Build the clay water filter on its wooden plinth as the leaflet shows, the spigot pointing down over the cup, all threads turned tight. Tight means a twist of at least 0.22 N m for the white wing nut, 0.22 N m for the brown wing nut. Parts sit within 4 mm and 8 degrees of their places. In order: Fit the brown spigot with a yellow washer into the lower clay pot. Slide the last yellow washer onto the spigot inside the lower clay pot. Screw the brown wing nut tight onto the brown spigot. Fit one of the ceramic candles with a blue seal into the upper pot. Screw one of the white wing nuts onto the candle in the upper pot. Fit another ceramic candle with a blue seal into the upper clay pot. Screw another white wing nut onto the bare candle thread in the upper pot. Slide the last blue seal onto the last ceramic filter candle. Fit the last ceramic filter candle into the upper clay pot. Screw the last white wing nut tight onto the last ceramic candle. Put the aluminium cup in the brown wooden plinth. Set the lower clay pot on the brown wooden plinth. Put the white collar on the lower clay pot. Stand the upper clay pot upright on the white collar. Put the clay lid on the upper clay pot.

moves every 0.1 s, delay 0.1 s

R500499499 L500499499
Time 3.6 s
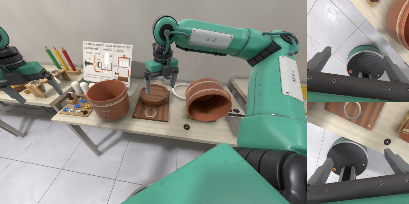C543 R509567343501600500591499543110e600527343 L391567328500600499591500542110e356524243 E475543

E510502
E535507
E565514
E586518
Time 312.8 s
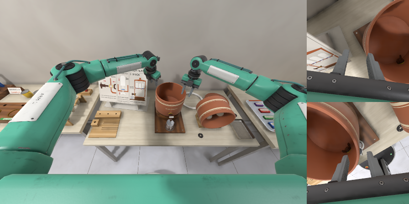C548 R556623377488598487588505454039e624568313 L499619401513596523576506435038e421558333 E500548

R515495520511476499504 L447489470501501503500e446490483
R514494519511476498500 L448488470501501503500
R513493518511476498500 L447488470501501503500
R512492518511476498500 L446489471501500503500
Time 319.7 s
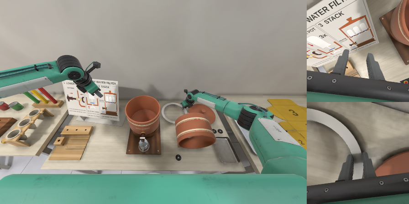C548 R572689399491598519591500542020e613597311 L422602357499594534572524435038e350548281 E500548

R498481499500501502500
R494464500500502504500
R484452500499505506500e510481502
R474447499498506507500e505480505
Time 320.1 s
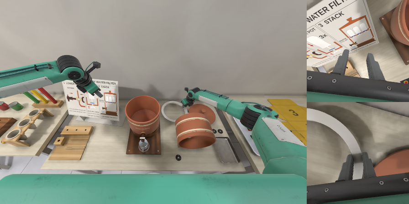C548 R571682399489598519591502541020e616594311 L422602357499594534572524435038e350548280 E500548

R472445500498507507500e503481505
R473444499498507508500e502482506
R479443499499507507500e504481504
R485441498500507506500e506481502
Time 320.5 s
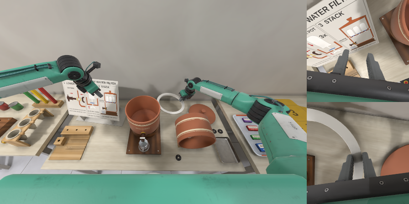C548 R560659400481597518594513531020e619585312 L422602357499594534572524435038e350548281 E500548

R492441495501506505500e510479499
R494443490501505504500e512479497
R488449481501502502500e510481497
R477461472501498499500
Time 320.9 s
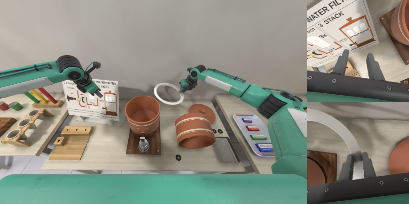C548 R555634398476595521596519522020e624576311 L422602357499594534572524435038e350548281 E500548

R465476466500496497500
R456489464498494496500
R451496466497492495500
R451497468497492495500e474496519
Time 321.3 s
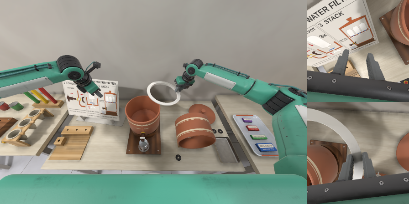C548 R544623387478595521595516526020e623571313 L422602357499594534572524435038e350548281 E500548

R454495471499492494500e471493520
R459493475501493493500e470493519
R469490481503494493500e473492516
R480489488503495494500e479491512
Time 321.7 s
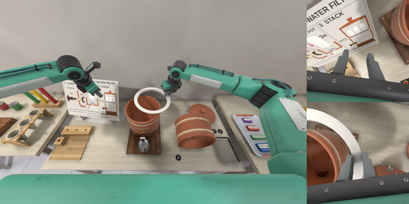C548 R521621373486598517592506538020e612569321 L422602357499594534572524435038e350548281 E500548

R490491494
hold
hold
hold
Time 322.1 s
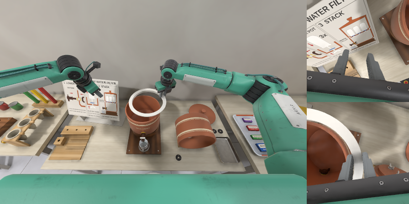C548 R515618370491598519591500542020e607566324 L422602357499594534572524435038e350548281 E500548

R493502494
R485505488
R483509486
R485511488
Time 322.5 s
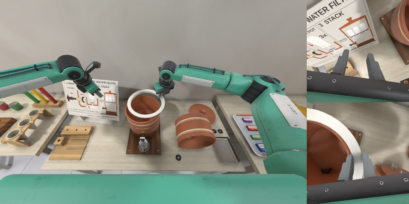C548 R512620368491598519591500542020e604567325 L422602357499594534572524435038e350548281 E500548

R491512493
R498511497
R501510498
R501508499
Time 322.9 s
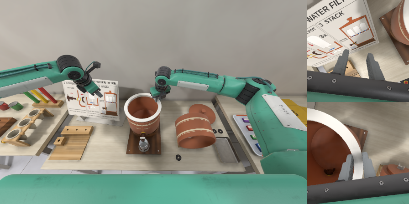C548 R508624365491598519591500542020e602570326 L422602357499594534572524435038e350548281 E500548

R501505499
R501503499
hold
R501500499
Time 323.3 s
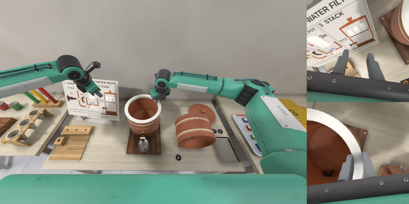C548 R508628365491598519591501542020e601572326 L422602357499594534572524435038e350548281 E500548

hold
hold
R501500499501500500522
hold
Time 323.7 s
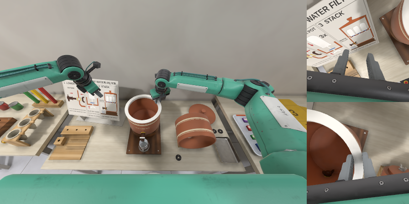C548 R508628365491598519591500542020e601572326 L422602357499594534572524435038e350548281 E500548

hold
hold
R501497499
R501494499
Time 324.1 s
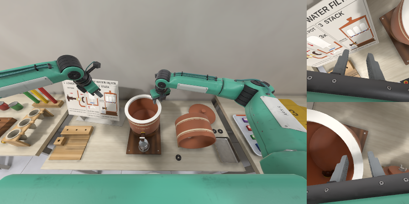C548 R508628365491598519591500542042e602572326 L422602357499594534572524435038e350548281 E500548

R501484499
R501471498e498483503
R504469496502496498500
R510477493506490496500
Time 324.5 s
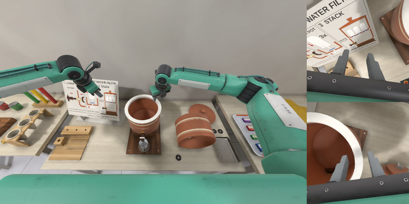C548 R508619365491598520591500542042e602568326 L422602357499594534572524435038e350548281 E500548

R515487489510484494500
R519495487512481493500
R519498487513481493496
R518499487512482494500
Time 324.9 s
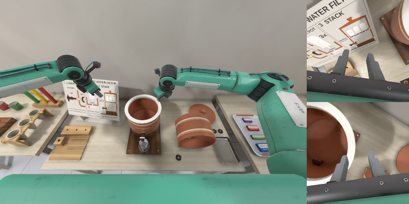C548 R514615360494594533577484562042e608562324 L422602357499594534572524435038e350548281 E500548

R516498489510484494500
R514499490509486494500
R509499493506490496500
R504499496503495498500
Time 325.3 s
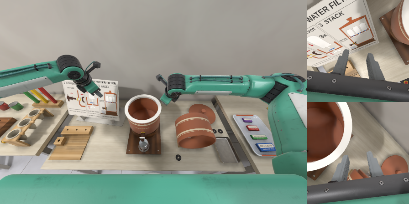C548 R520615356493589545560468574038e616561320 L422602357499594534572524435038e350548281 E500548

hold
hold
R501499499
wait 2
R502499499
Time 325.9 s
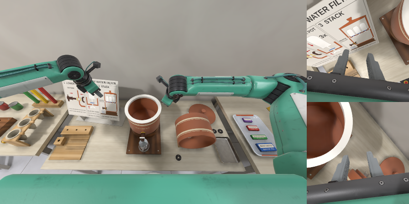C548 R521615356492589546557466575038e617561319 L422602357499594534572524435038e350548281 E500548

hold
hold
hold
R500498499e499496501 L501497499
R500493499e500492500 L501493499e501494502
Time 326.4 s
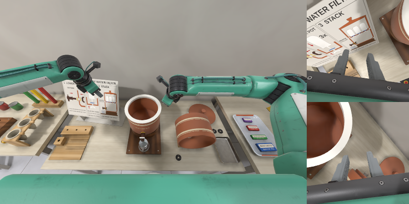C548 R521615356492589546558466575038e617561319 L422602357499594534572524435038e350548281 E500548

R501486499e500487500 L501486499e501485502
R501480499e500482500 L501479498e501481502
R501475498e500479500 L501475498e501479502
R501473499e500476500 L501473499e501476502
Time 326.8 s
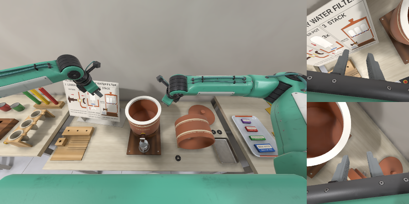C548 R521614356492589546558466575038e617560319 L422602357499594534572524435038e350548281 E500548

R501475499e500477500 L501475499e501477502
R501478499e500479500 L501477499e501479502
R501479499e500481500 L500478499e501480502
R501479499e500480500 L500478499e501479502
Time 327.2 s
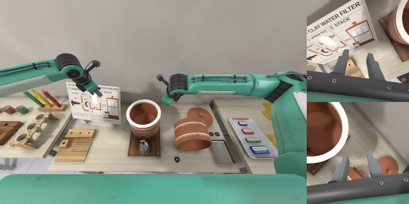C548 R521613356492589546558466575038e617559319 L422601357499594534572524435038e350548281 E500548

R501477499e500478500 L501477499e501477502
R500477498e500478500 L501476499e501478502
R500476498e500478500 L501476499e501478502
R501477499e500479500 L501477499e501478502
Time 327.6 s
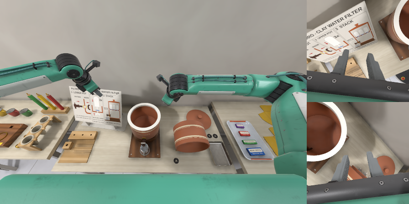C548 R521613356492589546558466575038e617559319 L422601357499594534572524435038e350548281 E500548

R501479499e500480500 L501479499e501479502
R501482499e500482500 L501481498e501480502
R501487499e500484500 L501486498e501482502
R501493499
